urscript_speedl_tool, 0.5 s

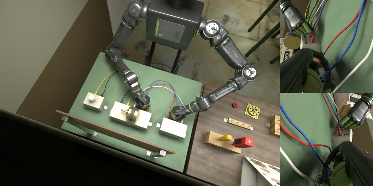R 36 1025 300, -19 80 -56, 95 0 -32, 2, tips 18 34 107, 18 56 108, 7 45 63, -10 43 57, -22 42 51. L 244 1025 225, -20 81 -55, 94 0 -34, 1, tips 19 -34 107, 23 -55 108, 7 -45 63, -10 -43 56, -22 -42 51. Base. Camera 1057, 2 93 37, 100 -2 0

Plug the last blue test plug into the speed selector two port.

speedl(in_tool([-0.011, -0.002, 0.001, -0.05, -0.07, -0.05]), a=5) # right
rq_move(255) # right
set_thumb([0.003, 0.017, -0.015]) # right
set_index([0.004, -0.016, -0.015]) # right
set_middle([-0.002, 0.000, -0.001]) # right
set_ring([0.001, 0.000, -0.001]) # right
set_little([-0.001, 0.000, 0.000]) # right
speedl(in_tool([-0.013, 0.002, 0.000, 0.06, -0.13, 0.09]), a=5) # left
rq_move(255) # left
set_thumb([0.003, -0.014, -0.012]) # left
set_index([0.003, 0.013, -0.011]) # left
set_middle([0.000, 0.000, 0.000]) # left
set_ring([0.000, 0.000, 0.000]) # left
set_little([0.000, 0.000, 0.000]) # left
set_base([0.000, 0.000, 0.000])
